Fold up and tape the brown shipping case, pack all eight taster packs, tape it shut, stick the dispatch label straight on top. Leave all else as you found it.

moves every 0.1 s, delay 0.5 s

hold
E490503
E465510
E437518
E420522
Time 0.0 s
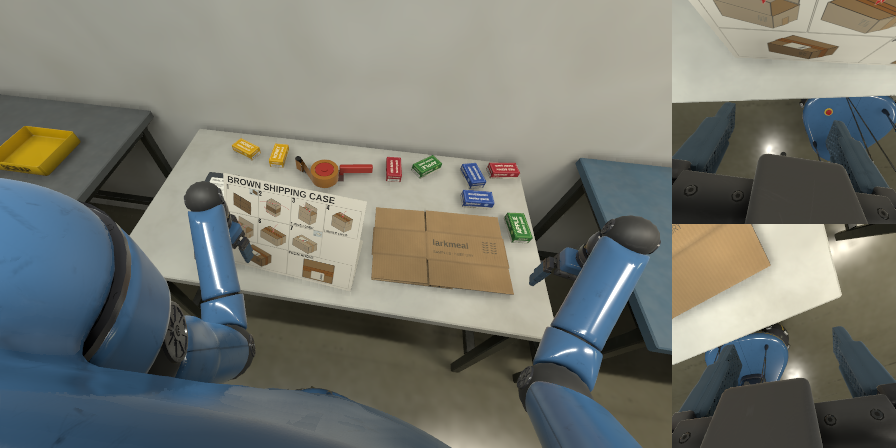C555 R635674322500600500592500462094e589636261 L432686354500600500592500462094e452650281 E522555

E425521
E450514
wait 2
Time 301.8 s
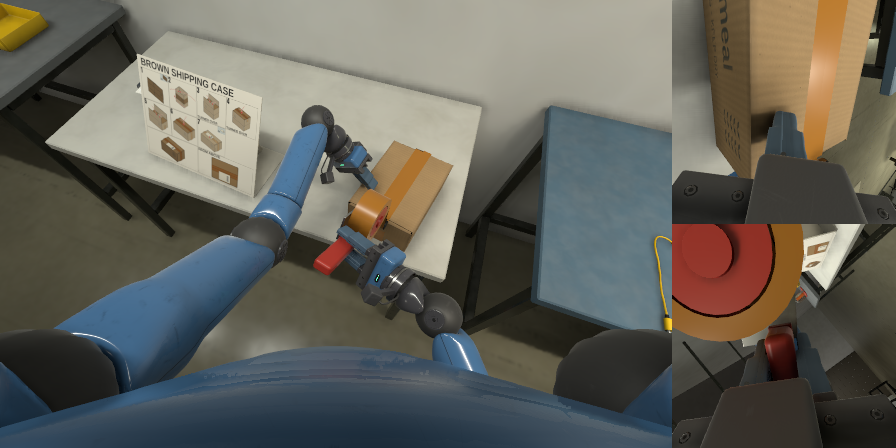C561 R504637317429512570471585457026e572637201 L529668370561577479559439447000e469623306 E500561

R504504508
R504507508
R503509507502501499500
R503510506501501499500
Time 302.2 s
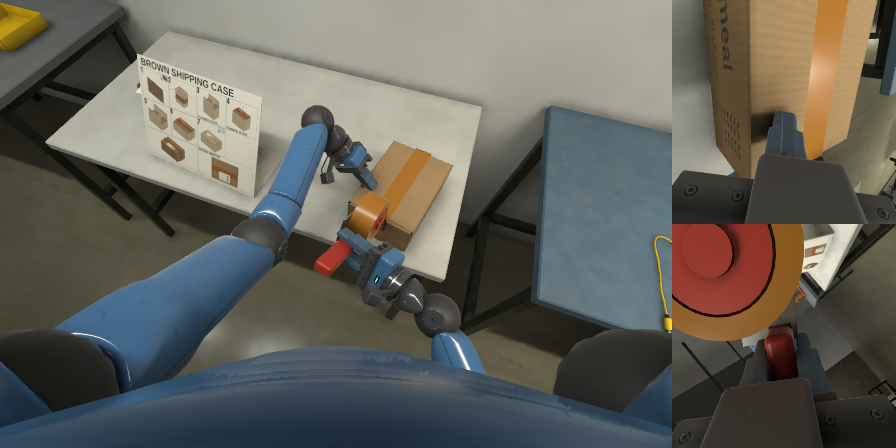C561 R505640317429512569471585456026e571638201 L529668370561576479559439447000e469623306 E500561

R504508508500500500500
R505505510498500501500
R506498512496501503500
R507493513494501504500
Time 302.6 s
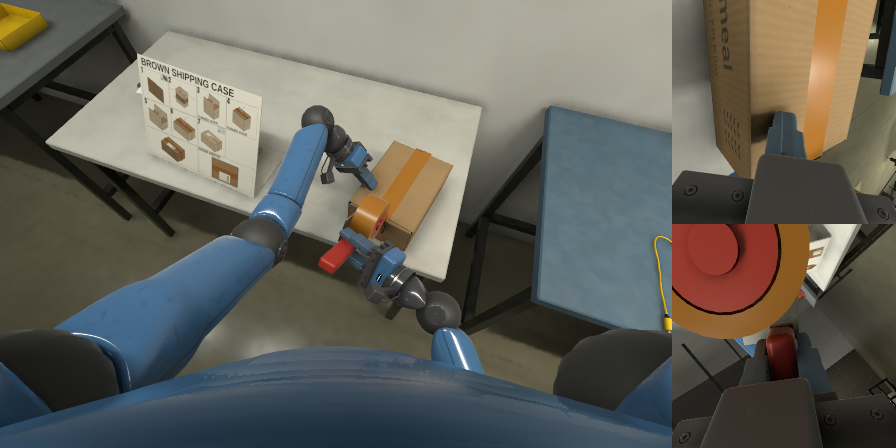C561 R506643319429512569471584455027e568638202 L529668370561576480559439447000e469623306 E500561

R508490514492500505500
R509489515491500506500
R508490514492501506500
R507491513493501505500
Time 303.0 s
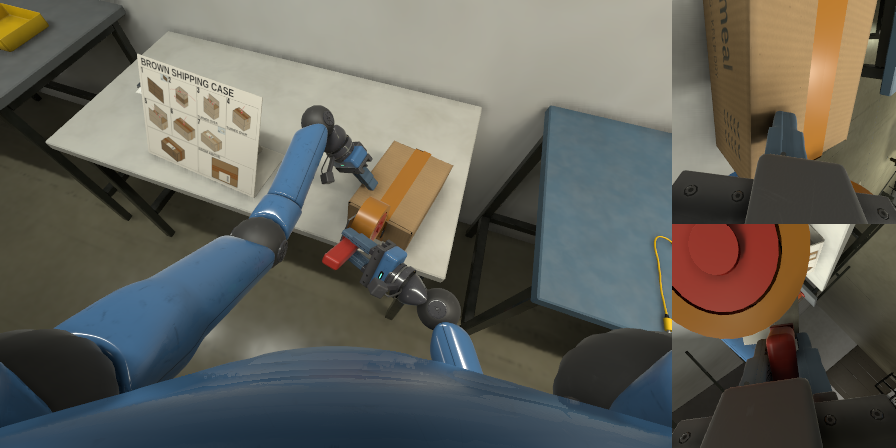C561 R507645322428514568467579449027e565640204 L529668370561577480559439447000e469623306 E500561

R505493509495500503500
R501495503498500502500
R497496496
R493496491
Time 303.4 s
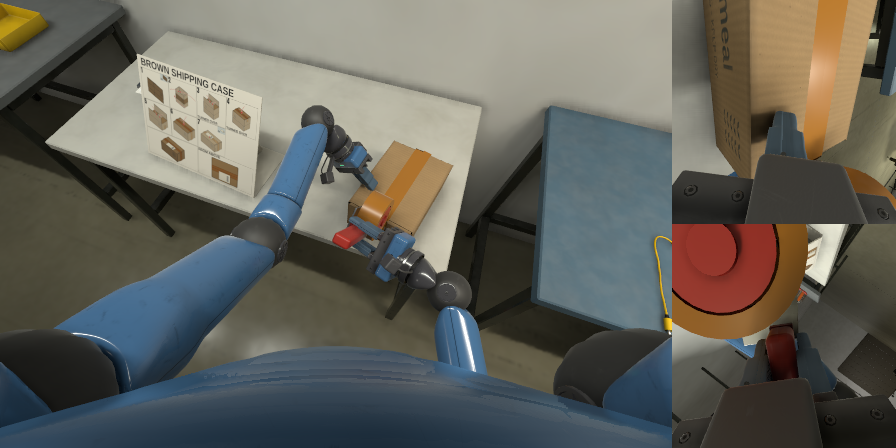C561 R511641327426517566459566437027e559643210 L529668370561576479559439447000e469623306 E500561

R491496487503500498500
R490493486507500496500 L501509498
R490487486509500494500 L501501499
R491481487510500493500 L499490500
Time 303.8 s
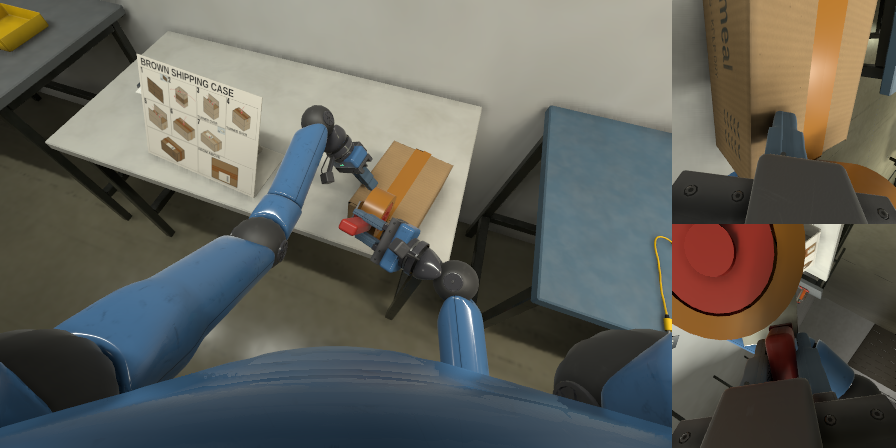C561 R511639327426518565457561434026e558644211 L529668370561576479559439447000e469623306 E500561

R493479490511499493500 L490477505
R495481492511499494500 L483470510
R497488495 L487480507
R499495498502500499500 L495493502500501500500
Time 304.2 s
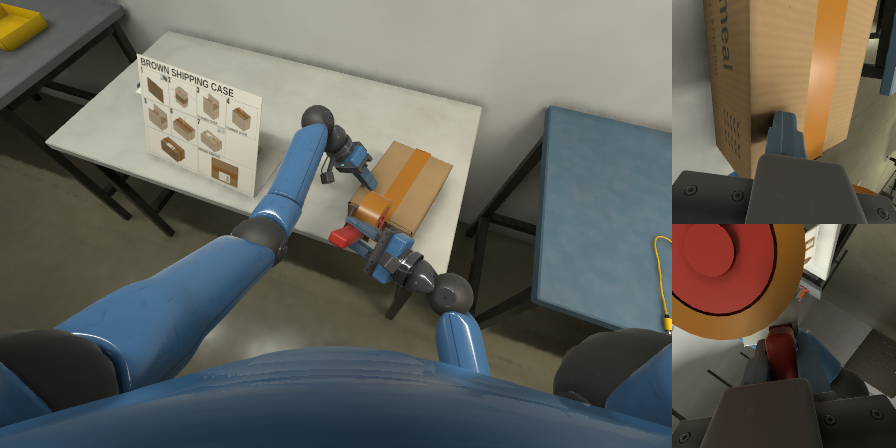C561 R507635321427517566460568439026e564641205 L529668369561577479559439447000e469623306 E500561

R500499500
hold
hold
hold
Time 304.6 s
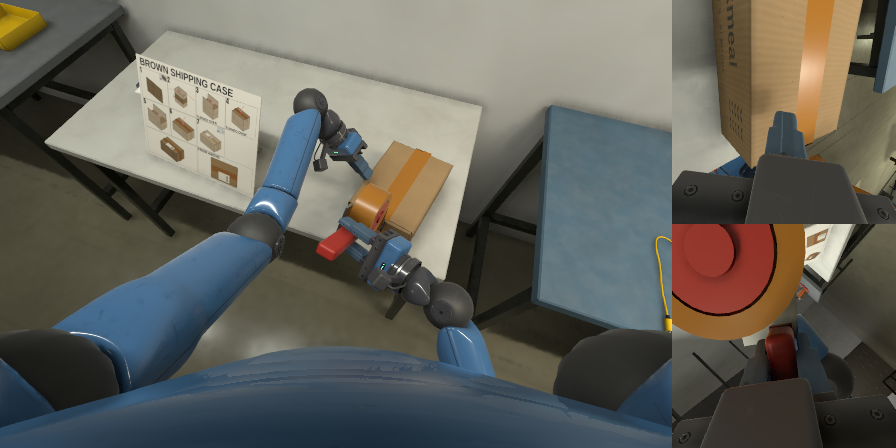C561 R505628317428514568466578448026e569639203 L524658372560577479560440447000e467621308 E500561

R499499499
R499499498501500499500
hold
hold
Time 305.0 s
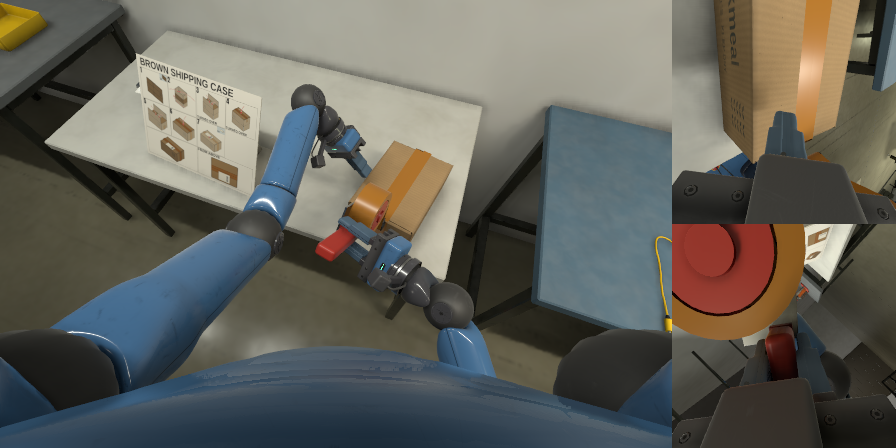C561 R505628317428514568466578448026e569639202 L523658372560577479559440447000e467621308 E500561

hold
L501477500502498498500
R500499500502500499500 L501454501503496496500
R503498503503498497500 L501446501504496495500
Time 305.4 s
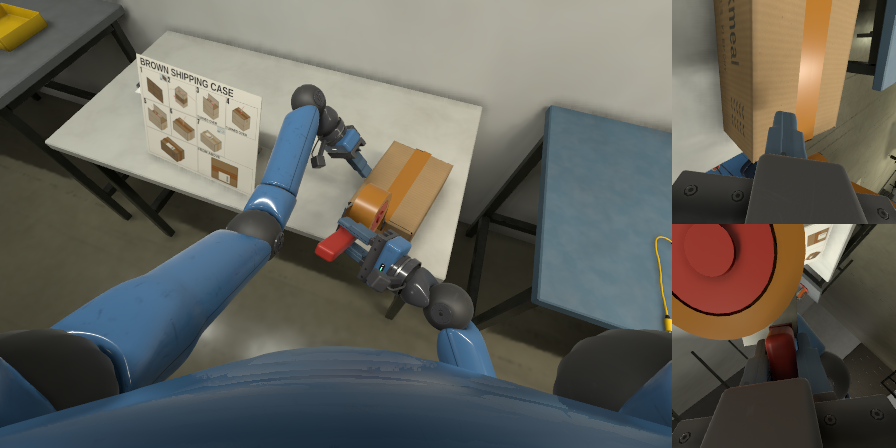C561 R504628317428514568466579448026e569639202 L523658372560577479559440447000e467621308 E500561

R506496508504494494500 L501446501504496495500
R510495514507491492500 L501447502504496495500
R513494519509488489500 L501448502503496495500
R517493524510485486500 L501448502503496495500
R521492528512482484500 L501447502504496495500
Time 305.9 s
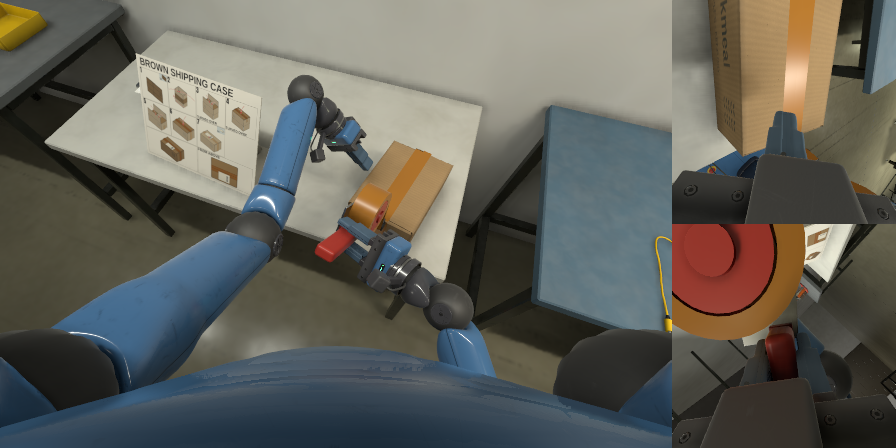C561 R505628317428514568467579449026e567639203 L524645373563576484559439447000e466621307 E500561

R524492530513481483500 L502447501504496494500
R525493530514482482500 L502447501503496494500
R525495530514482482500 L501447501503496495500
R524496529513481483500 L501450500504496496500
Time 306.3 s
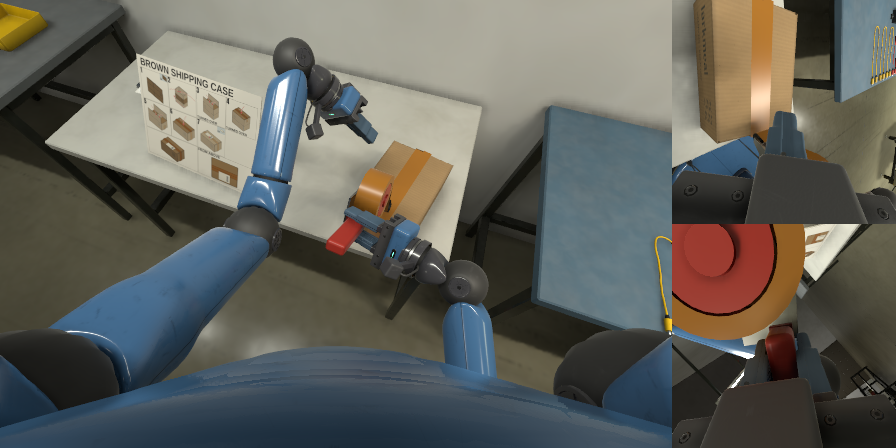C561 R510626324420518557487587453026e556647220 L524621373570571493558438447000e466618311 E500561

R525497530513481483500 L500470500502498497500
R525498530514483483500 L500491499
R526499532516487485500
R526500534519491487500
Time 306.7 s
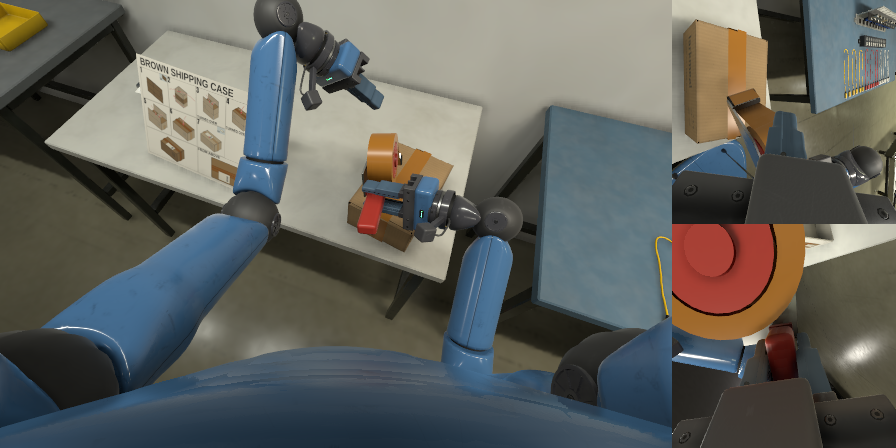C561 R520623337412531536522594472026e559649254 L525598374575566502556436448000e466611316 E500561

R526501534522493486500 L500499499
R526502534523494484500 L500499499
R527504534523493481500
R528506534522491478500
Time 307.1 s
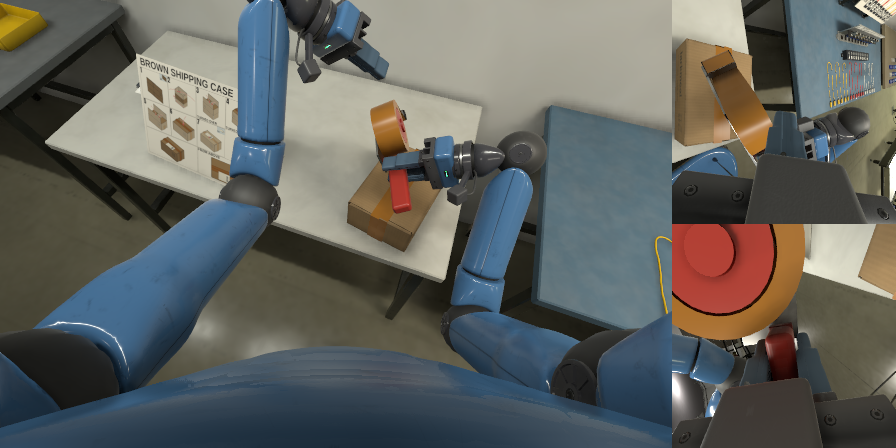C561 R532623351415548519549587501026e566642279 L525587374577563505556436448000e467608318 E500561

R528509534520489476500
R527511534518488474500
R527514532515485472500
R527515530511482472500
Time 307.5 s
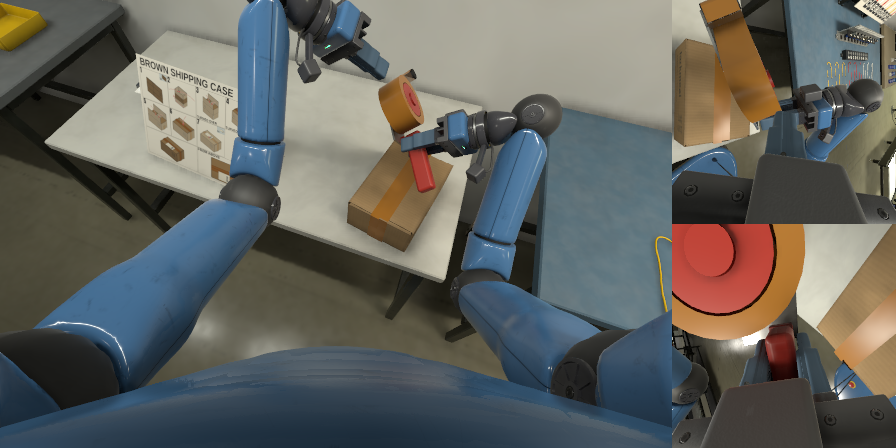C561 R543624366425560526566568533026e570636290 L525587374578563505556436448000e467608318 E500561

R527516529505480474500
R526517527501478476500
R522515523496479481500
R518512518492482487500
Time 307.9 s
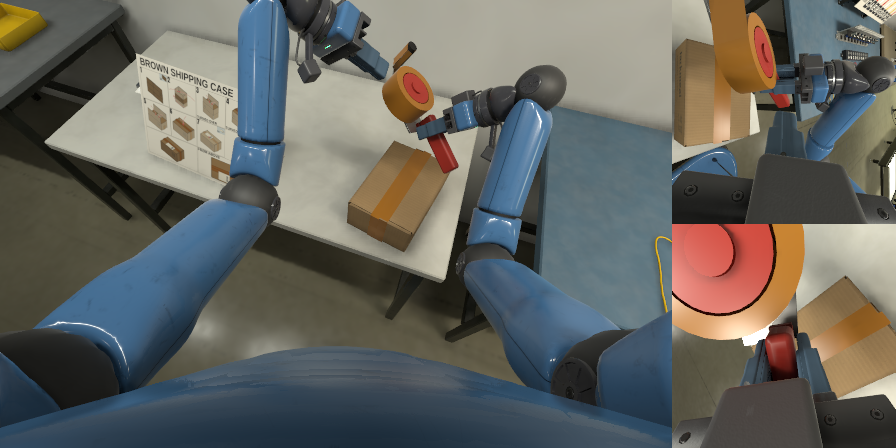C561 R556629381446578532575527561026e571628300 L525587374578563505556436448000e467608318 E500561

R513508513495487491500
R508505509499492494500
R504502504500496498500
hold
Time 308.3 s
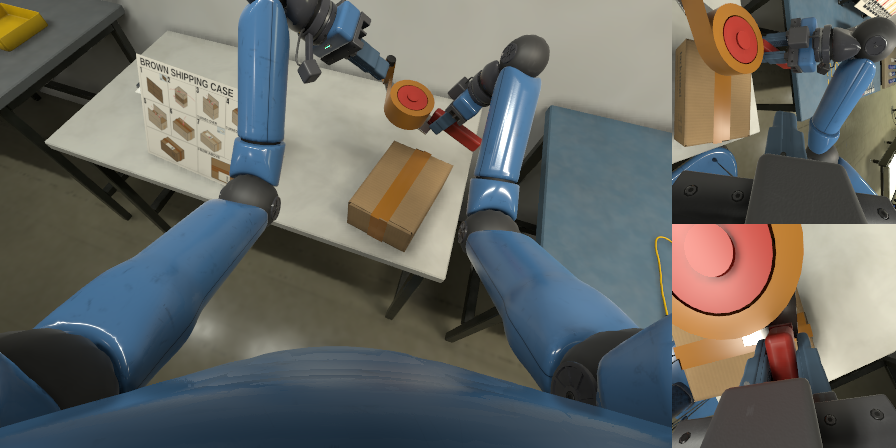C561 R568638394470593521554499584026e571616313 L525587374578563505556436448000e467608318 E500561

hold
hold
R499498499500500502500
R499498499 B501501500
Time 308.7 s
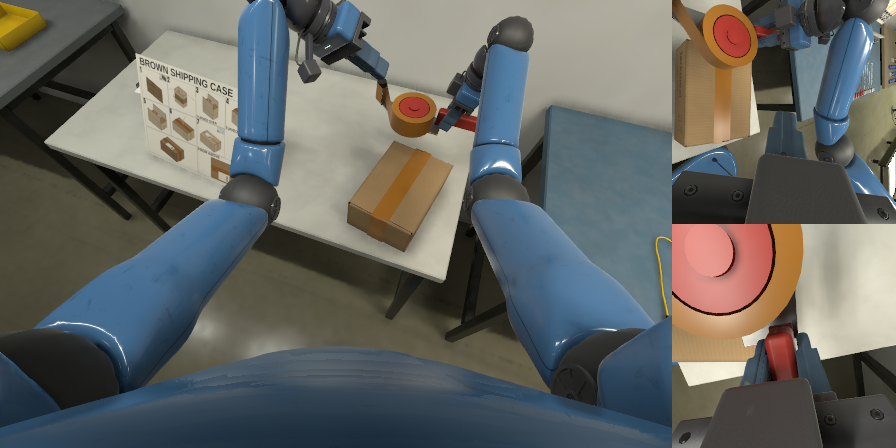C561 R573642399481598509538499592026e571607319 L525587374578563505556436448000e467608317 E500561

B503502501
B506503502
B508505502
R499499501 B510507503
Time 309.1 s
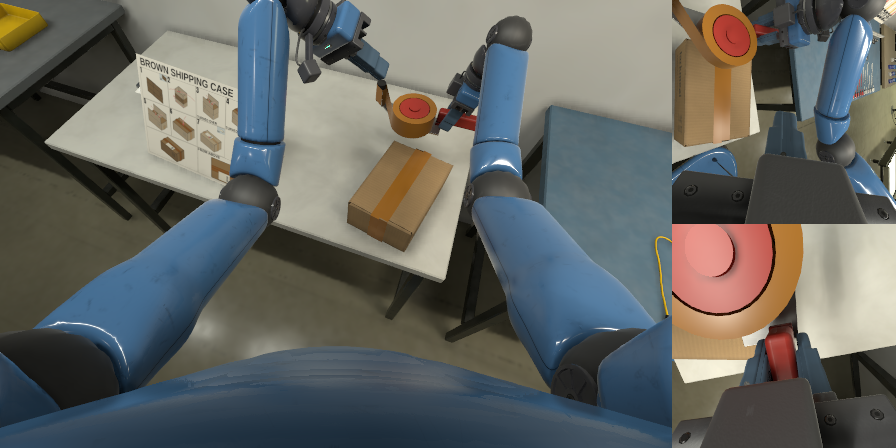C561 R573642399480598509538499592026e571608319 L525587374578563505556436448000e467608318 E500561

B512508503
B514509504
B515511505
B517512505
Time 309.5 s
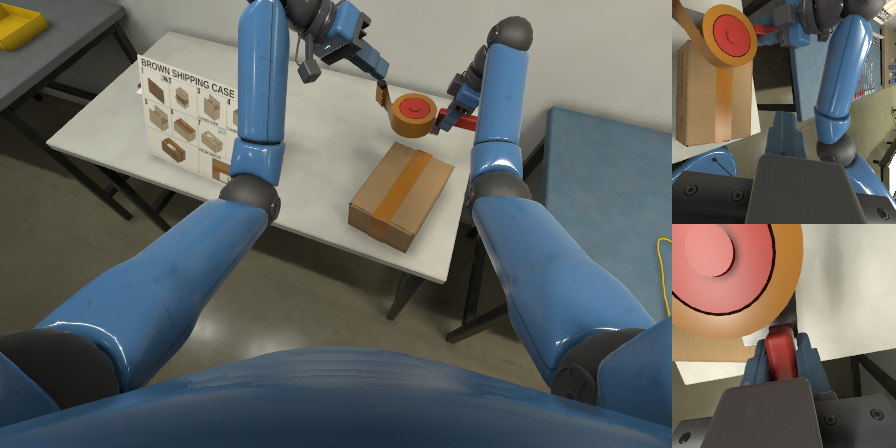C561 R573641400480597509538499592026e570608320 L525587374577563505556436447000e466608319 E500561

B520513505
B522514506
B523515507
B524516507
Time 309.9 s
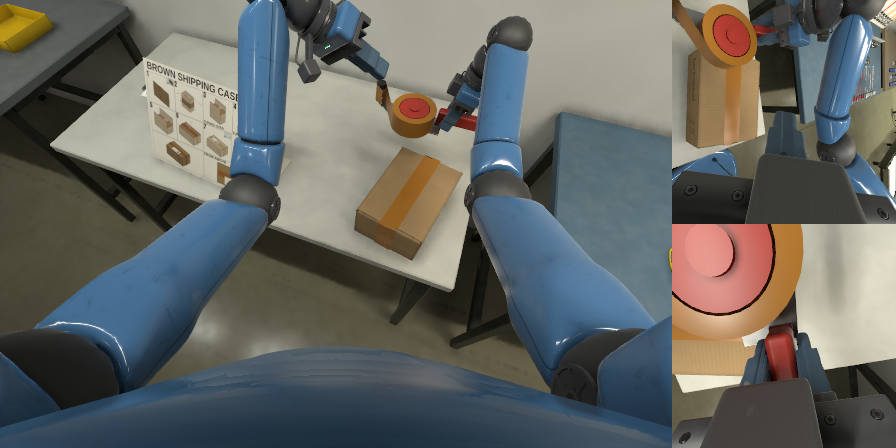C561 R573642399480597509538499592026e570607320 L525587374578563505556436448000e466608319 E500561

B526517508
B527518508
B527519508
B528520508
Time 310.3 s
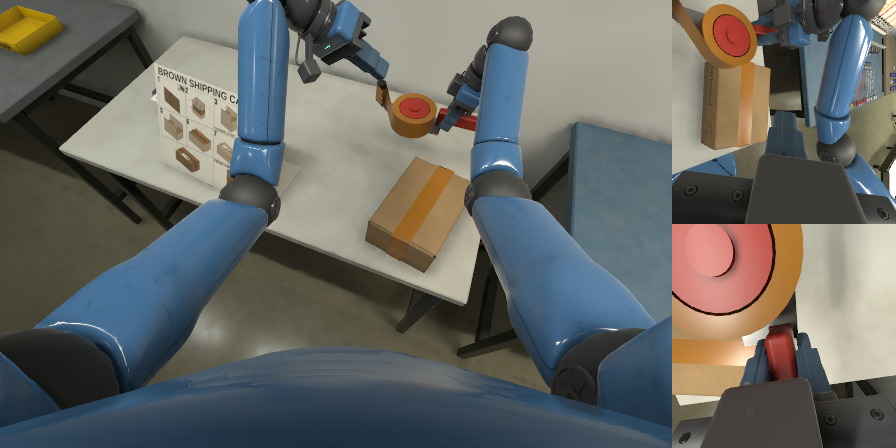C561 R573642400480597509538499592026e570607321 L525587374578563505556436448000e465608319 E500561

B530520509
B531520509
R500498500500500502500 B531521509
B531521509
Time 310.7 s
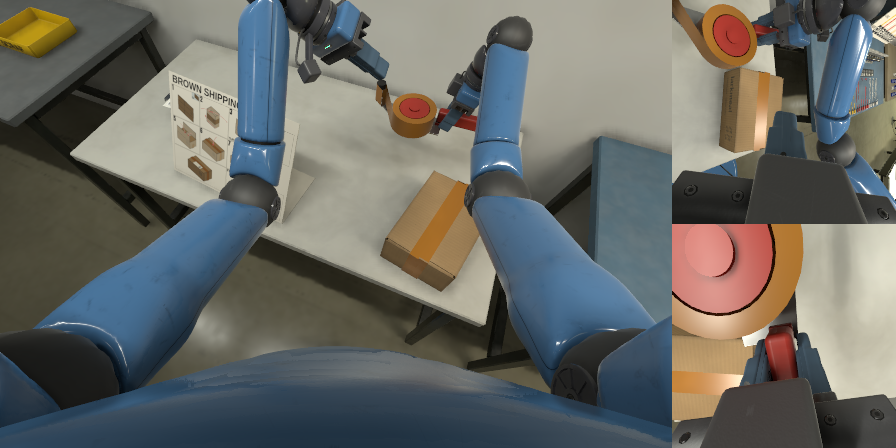C561 R573642399480597509538499592026e571607319 L525587374578563505556436448000e466608318 E500561

B531521509
B531521509
B531521509
B531520509
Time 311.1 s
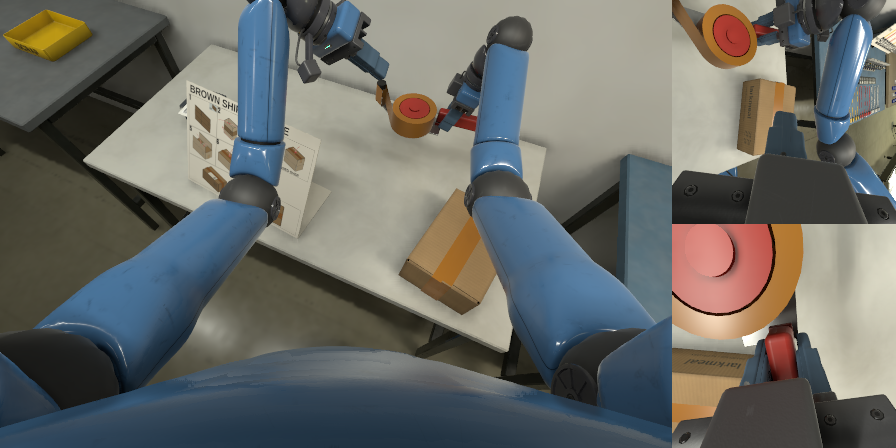C561 R573642399480597509538500593026e570607321 L525587374578563505556436448000e465608319 E500561

B530520509
B530520508
B529520508
B528519508
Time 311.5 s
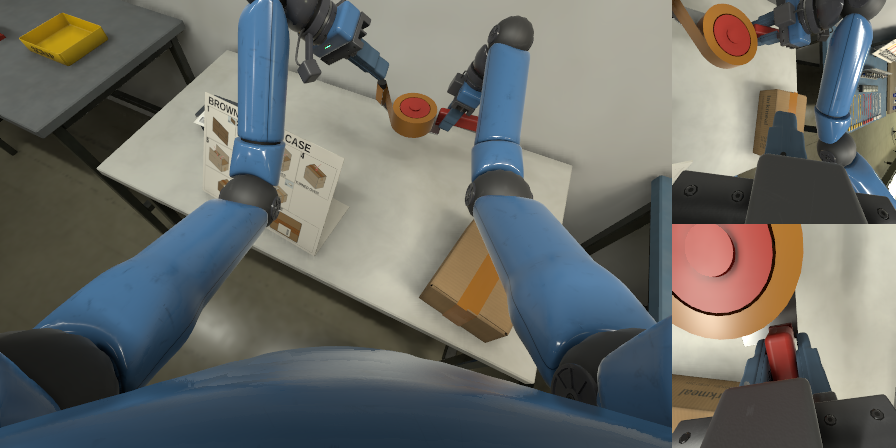C561 R573642400479597509538500592026e570607321 L525587374578563505556436448000e465608319 E500561

B527518508
B526517508
B524516507
B523515506
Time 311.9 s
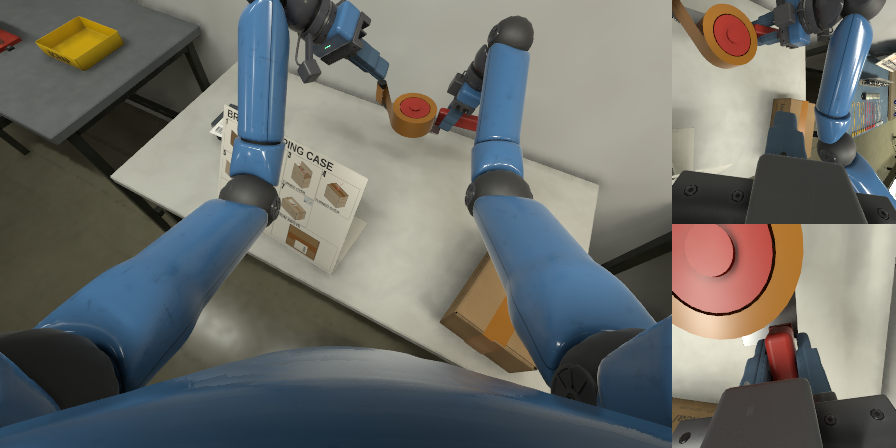C561 R573642399479597509538500592026e571607319 L525587374578563505556436448000e466608318 E500561

B522515506
B520514506
B518512506
B516510505
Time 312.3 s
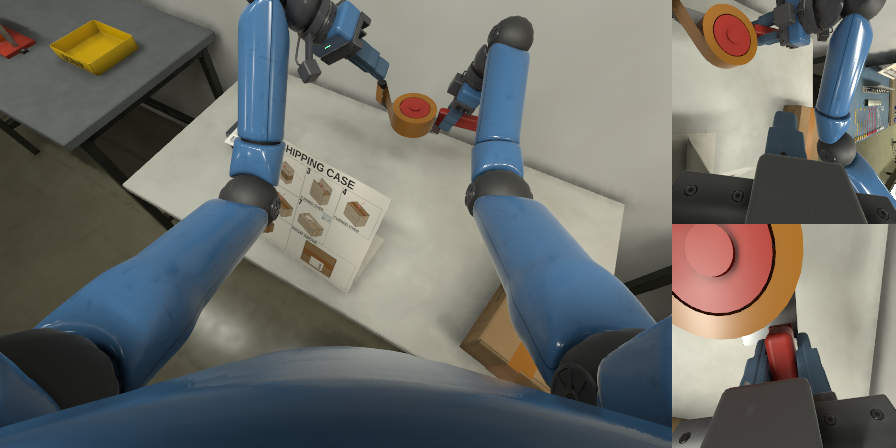C561 R574642399479597509538500592026e570607320 L525587374578563505556436448000e466608319 E500561

B514509504
B512508503
B510507503
B508505502
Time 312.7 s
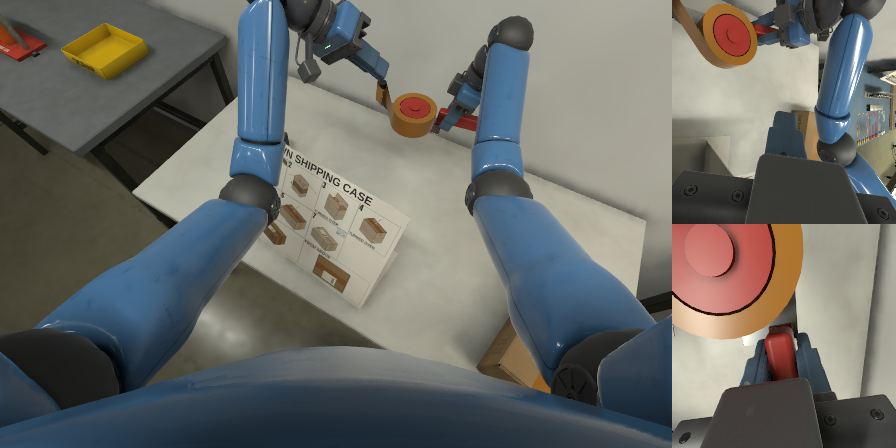C561 R574642399479597509538500592026e572607319 L525587374578563505556435448000e467608317 E500561

B506504502
hold
B501501500
hold
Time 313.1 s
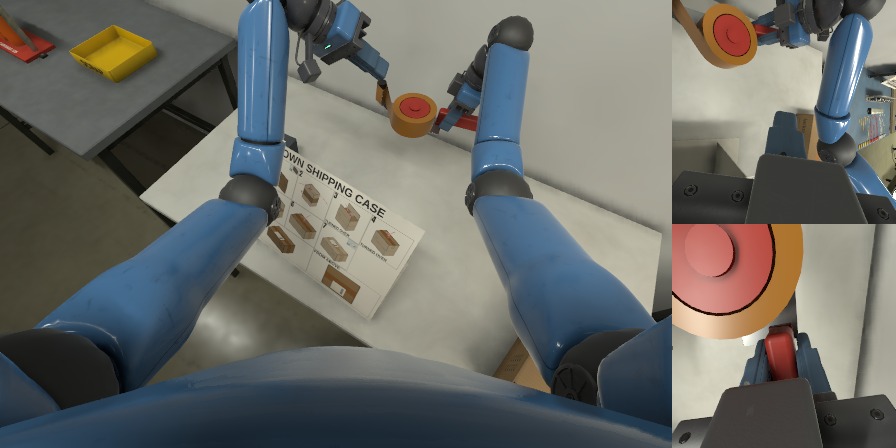C561 R573642399479597509538500592026e571607319 L525587374578563505556436448000e466608318 E500561

hold
hold
hold
hold
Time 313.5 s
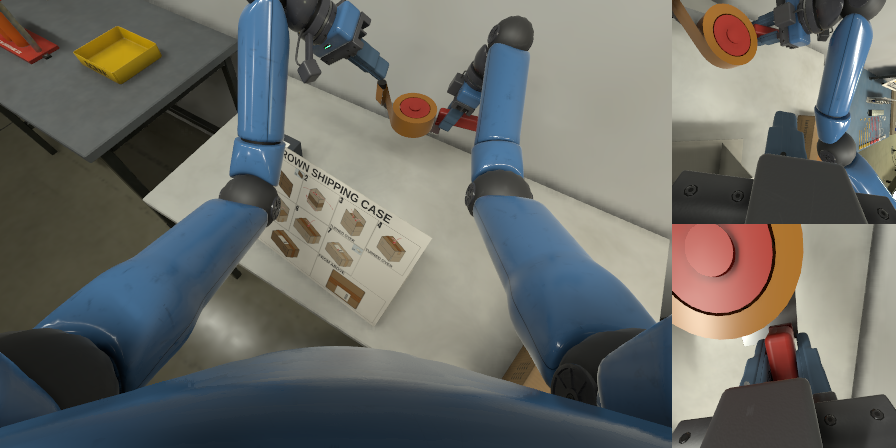C561 R574642399479597509538500592026e572607318 L525587374578563505556435448000e467608317 E500561

R500501499e500503500 L500503499e500504500
R500508499e500509500 L500509499e500510500
R500514499e500516500 L500515499e500516500
R500519500e500520500 L500521499e500521499
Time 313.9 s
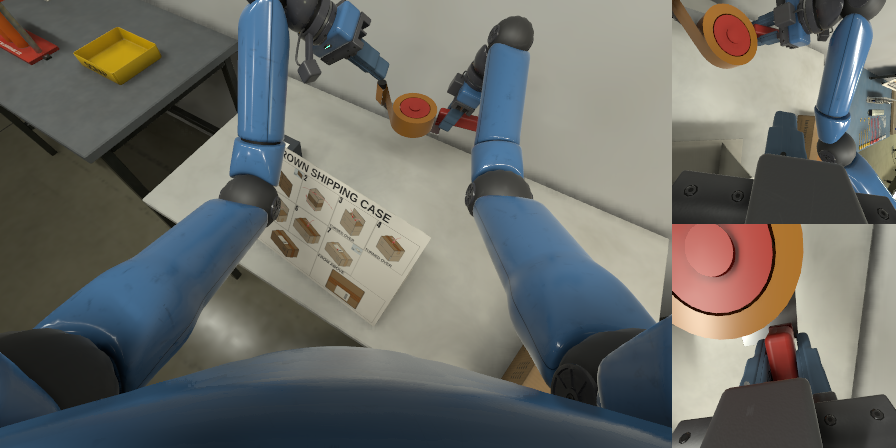C561 R573642400479597509538500592026e571607319 L525587374578563505556436448000e466608318 E500561

R500524500e500522499 L500526499e499524498
R500522499e500521499 L500523500e500522499
R499518499e500520500 L499519499e500520500
R499517499e500520500 L499519498e500520500
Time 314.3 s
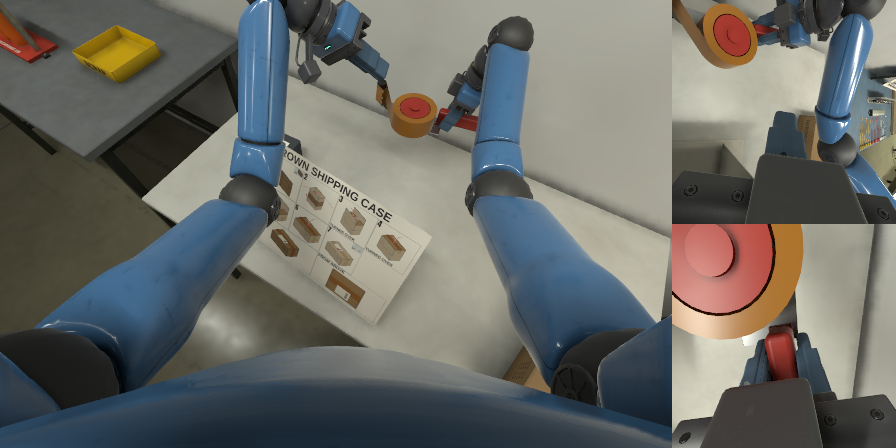C561 R574642400479597509538500592026e571608319 L525587374578563505556436447000e467610318 E500561

R500518499e500520500 L500520499e500520500
R500518499e500520500 L500519499e500519500
R500517500e500519500 L500518499e500519500
R499517499e500519501 L500518499e500519500
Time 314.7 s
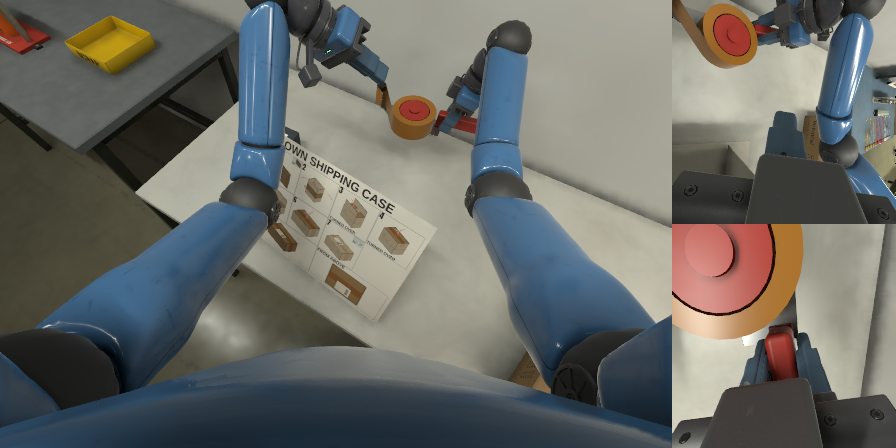C561 R574644399479597509538500592026e571609318 L525589374578563505556436448000e466610317 E500561

R499516499e500519500 L500518499e500519500
R500516499e500518501 L500517499e500518501
R500515499e500518501 L499517499e500518501
R500512500e500517501 L499514499e500516502
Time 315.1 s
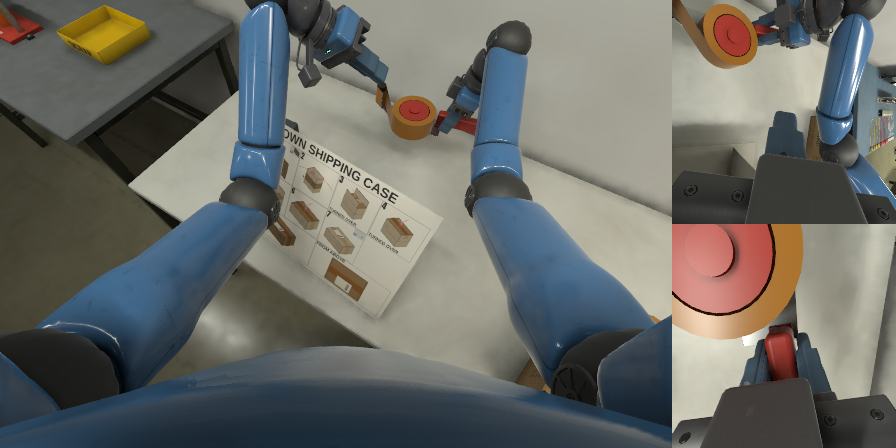C561 R574644399479597509538500592026e571609319 L525589374578563505556436448000e466611317 E500561

R500506500e500512502 L500508499e501511502
hold
L500499499
hold
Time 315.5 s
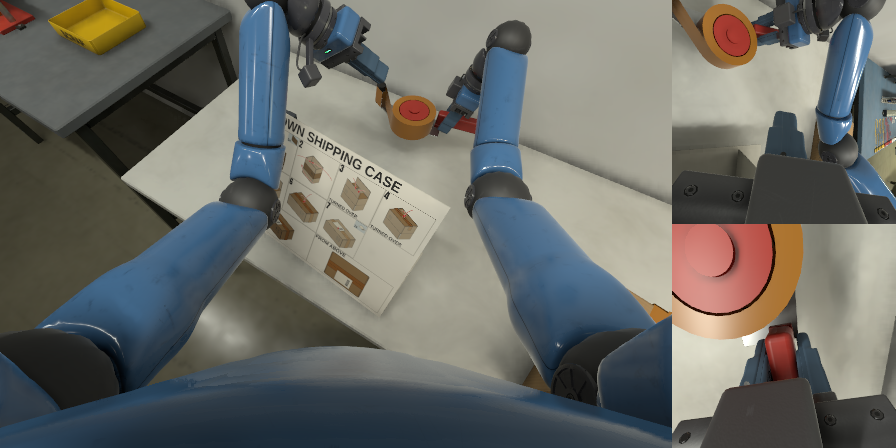C561 R574643399479597509538500593026e571609319 L525589374578563505556436448000e466610317 E500561

hold
hold
R497520502
R495540504
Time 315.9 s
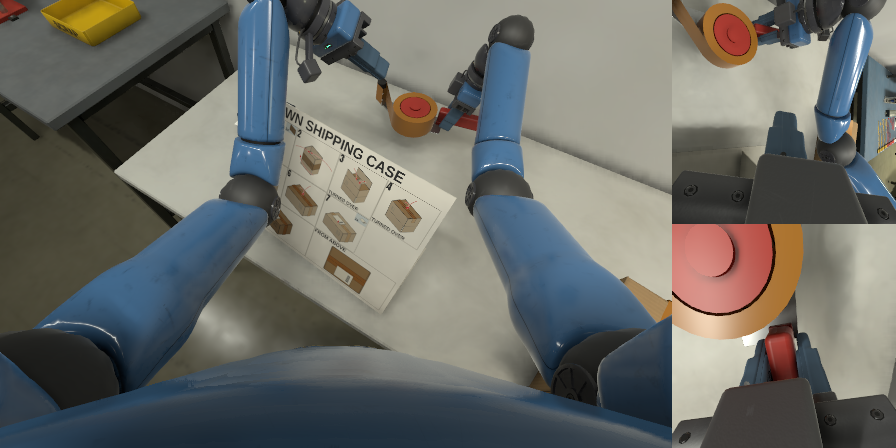C561 R574641399479597509538500592026e571607319 L525587374578563505556436448000e467608318 E500561

R495542503
R498533502
R499523500
R499514499500500501530
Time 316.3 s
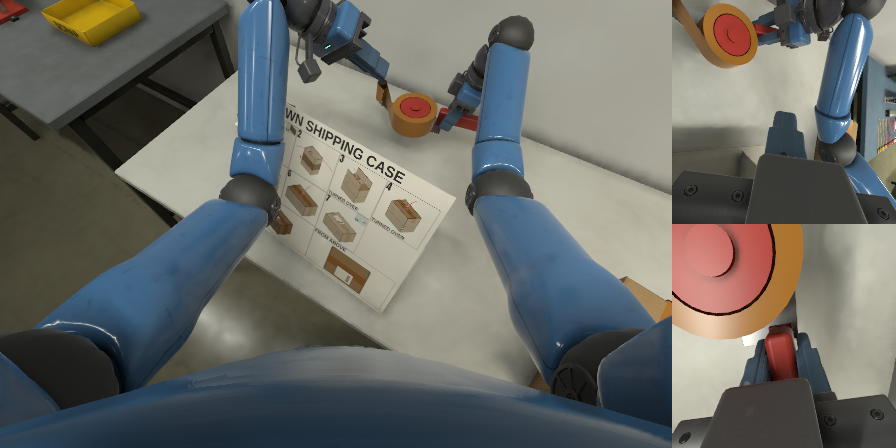C561 R574642400479597509538500592026e571608319 L525587374578563505556436448000e467608318 E500561

R500505499
R500502498500500500500
R500501499
hold
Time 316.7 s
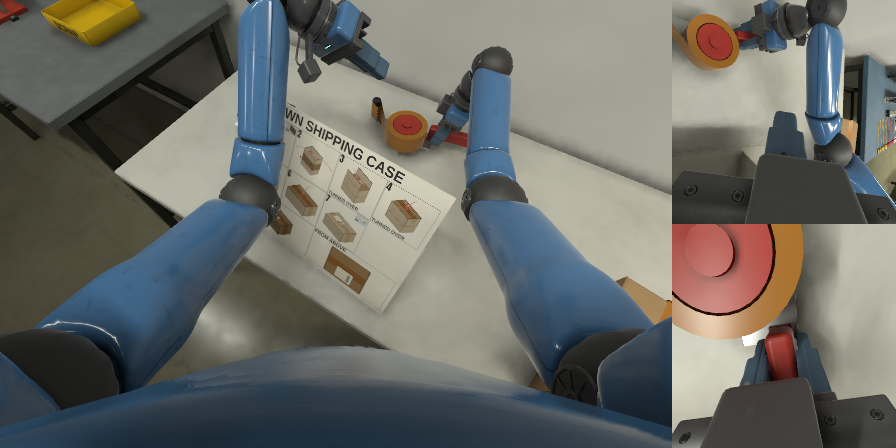C561 R572661401479597509538500592026e570610317 L525587374578563505556436448000e467608318 E500561

hold
hold
hold
R500477500 L479495509498496497511
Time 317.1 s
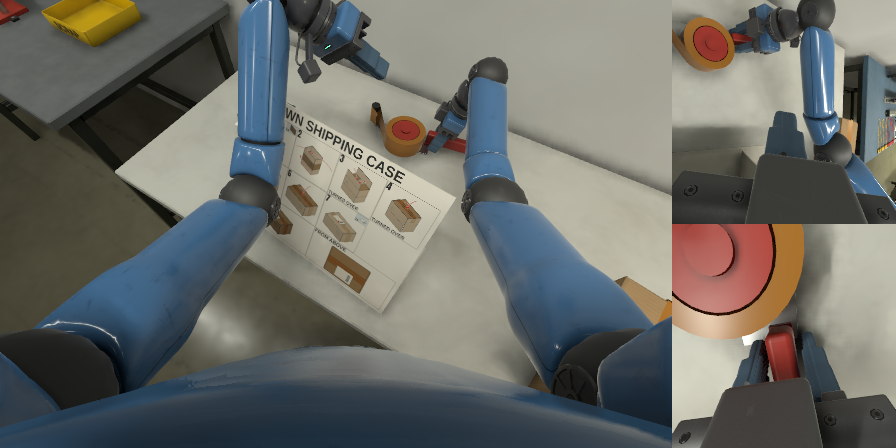C561 R572663401478597509538500592056e570610317 L525587374578563505556436448000e467608318 E500561

R500454500 L459491519495492494523
R499445500 L449492518494490492500
R499450499 L447495512495490492528
R500469499 L448498510495491492500
R500490500 L449501509495491492500
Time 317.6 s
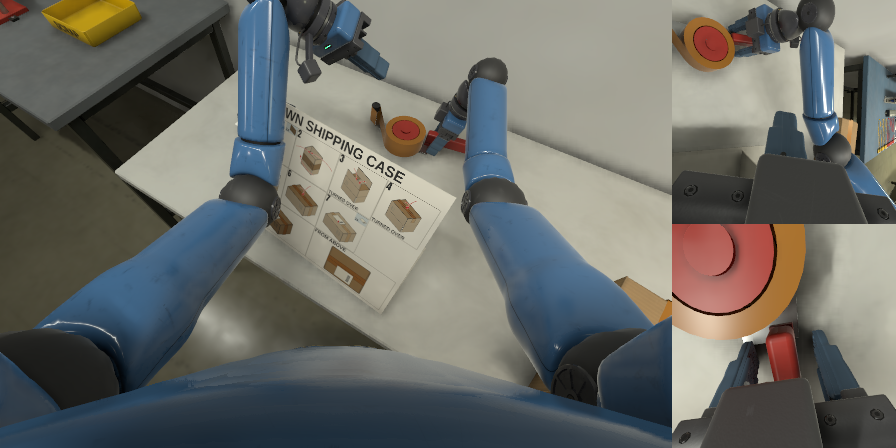C561 R572662401478597508538500592056e570610318 L524587375578562505556435448000e464608318 E500561

L449506509494490493500
L449511508494490493500
L451518508495491493500
L454523507495491493503
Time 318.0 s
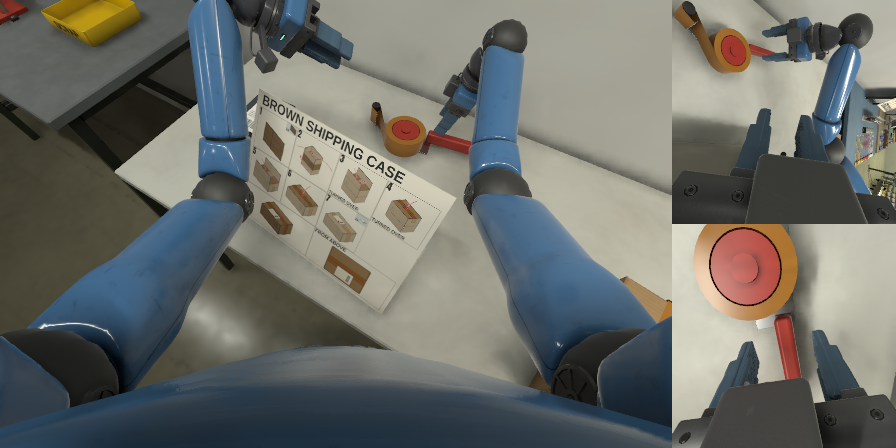C561 R572639401479597509538499592056e571605320 L502584382583554513554425462034e449610319 E500561

L456528505495490492500
L458532505495490492500
L460533505494490493500
L460533505494491493500
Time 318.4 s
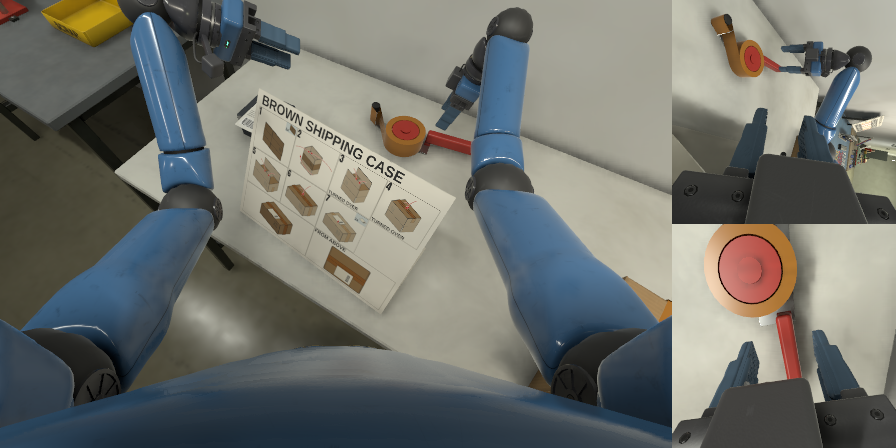C561 R572639401478597509538500592056e571605321 L476589386587544522549415479034e436615314 E500561

R500500499 L459533505495491493500
L459533505495490493500
L459533505495490493500
L461534505495490493500
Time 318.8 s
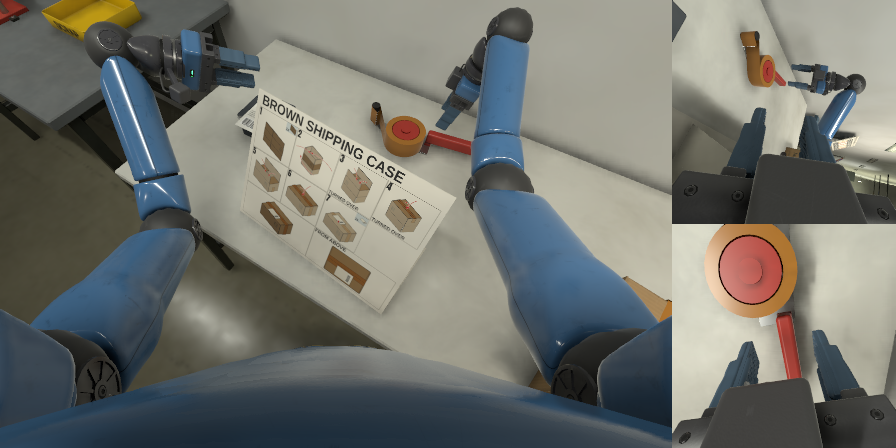C561 R572639401478597509538500592056e571605321 L459601389588537531541409491037e428622305 E500561

L474539506495492495500
L488541506497495497500
L496526504499497498500
L499508501
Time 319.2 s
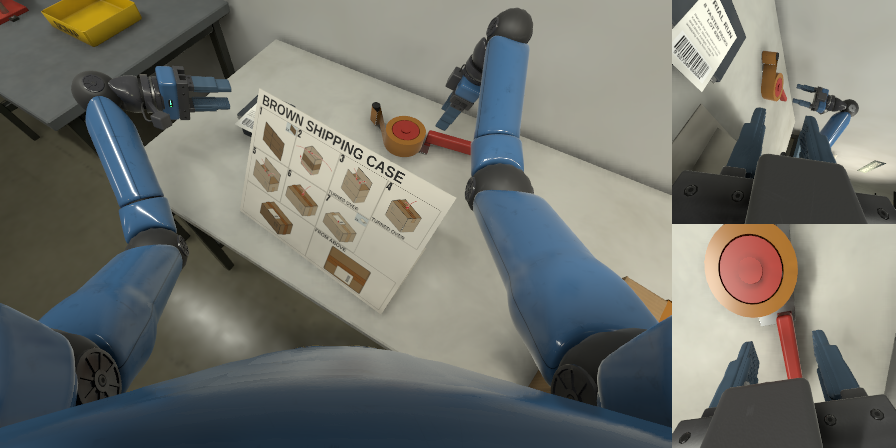C561 R572639401478597509538500592056e571605321 L438618391586529542529405506037e421626299 E500561

L500500500
hold
L502502501500500499500
L509514504505501492500
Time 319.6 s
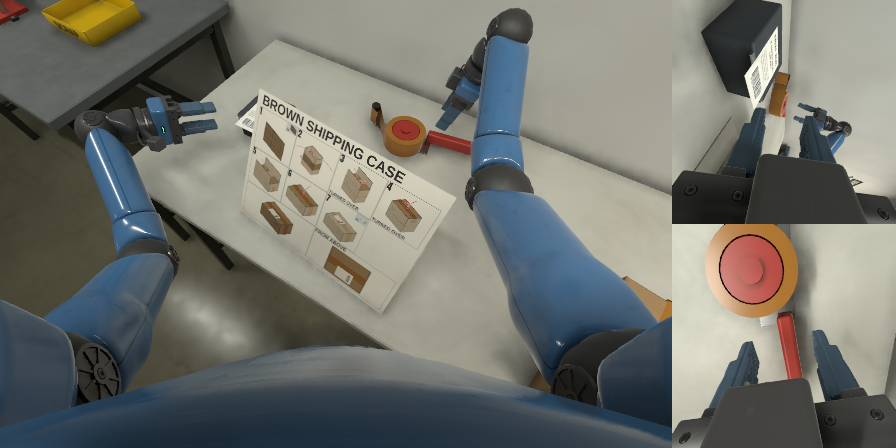C561 R572639401478597509538500592056e571605321 L430633393584526547523403513037e420627296 E500561

L516527507509501484500
L520527510508501485500
L521518512506500490500
L523509512503500495500
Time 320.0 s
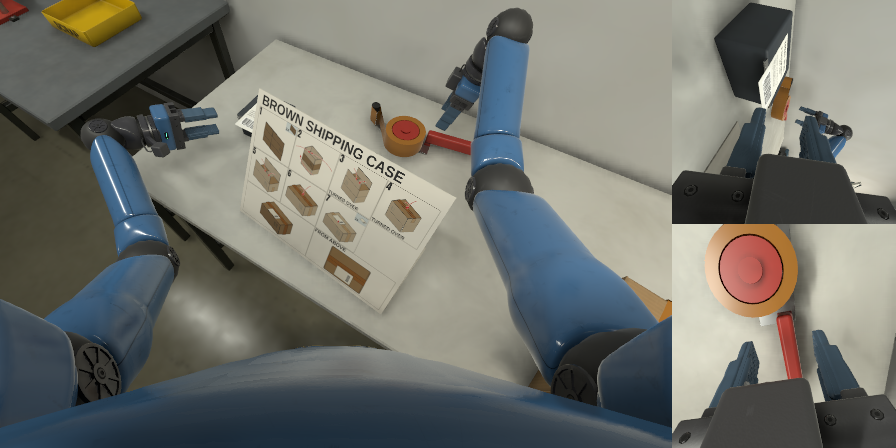C561 R572639401478597509538500592056e571605321 L430633394584525548522403513037e420627296 E500561

L521503510501500499463
L513500506
L504500502
hold
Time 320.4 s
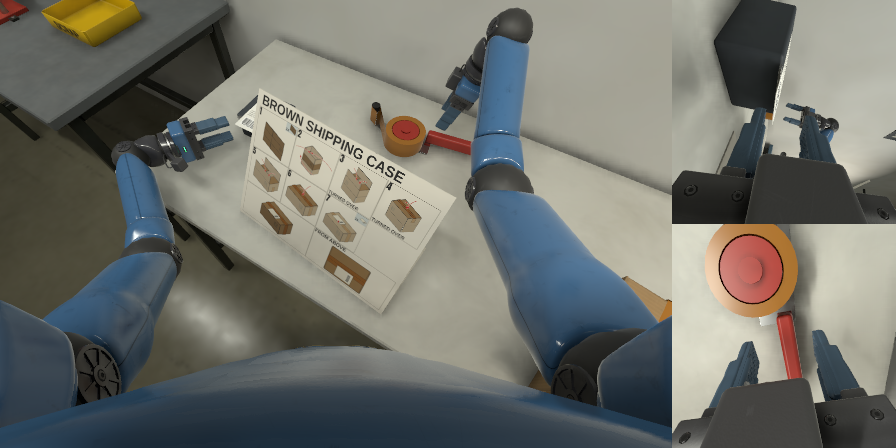C561 R572639401479597509538500592056e571605320 L438643397588503548503400502037e422625300 E500561

hold
hold
hold
hold
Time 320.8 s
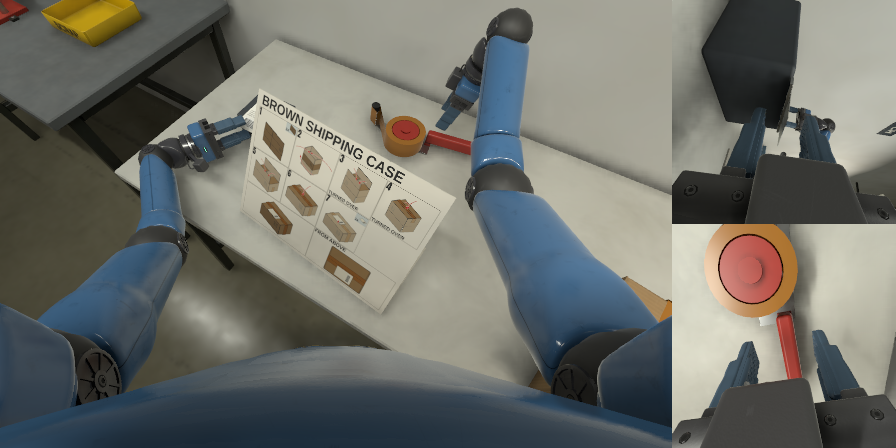C561 R572639401478597509538500592056e571605321 L445645401588500548500400500033e424624302 E500561

hold
hold
L500500499
L497499494
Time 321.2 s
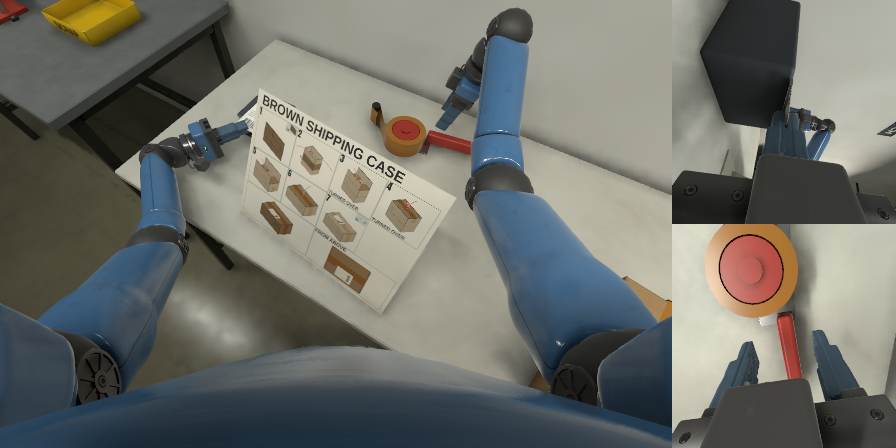C561 R572639401478597509538500592056e571605321 L445645401588500548500400500000e424624302 E500561

L494497489
L492489487
L493480489
L495474492
L497472495
L499481498
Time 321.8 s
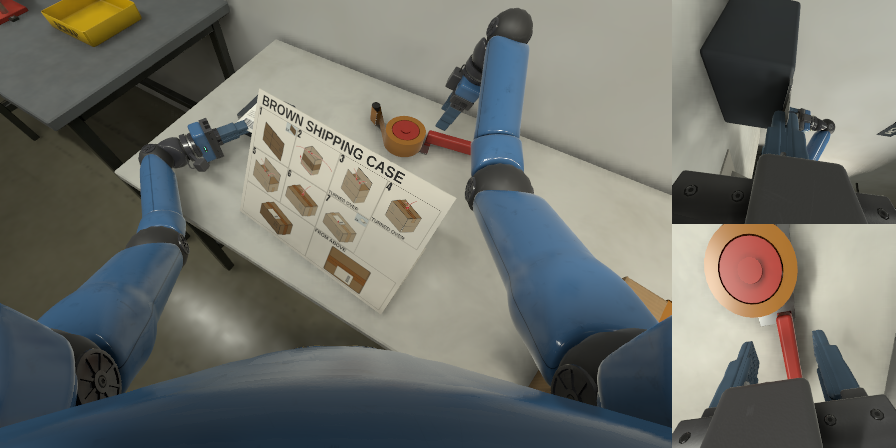C561 R572639401478597509538500592056e571605320 L444645400588500548500400500000e424626299 E500561

L500494499500500499500
hold
hold
R486486506502498502492 L504482498498495501500
